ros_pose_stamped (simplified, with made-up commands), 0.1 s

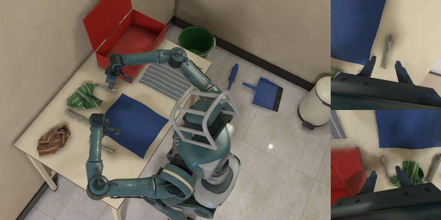R 596 -129 105, 14 2 -99, -19 98 -1, 53. L 467 165 92, 1 0 -100, -9 100 0, 54. Base. Camera -59 686 1758, 18 -44 -88, -86 -50 7
right_pose: {position: {x: 0.5955, y: -0.1293, z: 0.1053}, orientation: {x: -0.098, y: 0.993, z: 0.002, w: 0.070}}
right_gripper: {position: 0.0530}
left_pose: {position: {x: 0.4667, y: 0.1646, z: 0.0915}, orientation: {x: -0.046, y: 0.999, z: -0.001, w: 0.003}}
left_gripper: {position: 0.0539}
base: {forward: 0.0000, left: 0.0000, turn_left: 0.000}

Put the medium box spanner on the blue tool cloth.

right_pose: {position: {x: 0.6257, y: -0.1272, z: 0.0783}, orientation: {x: -0.111, y: 0.990, z: 0.005, w: 0.082}}
right_gripper: {position: 0.0449}
left_pose: {position: {x: 0.4681, y: 0.1673, z: 0.0705}, orientation: {x: -0.055, y: 0.998, z: -0.001, w: 0.003}}
left_gripper: {position: 0.0449}
base: {forward: -0.0002, left: 0.0000, turn_left: 0.000}
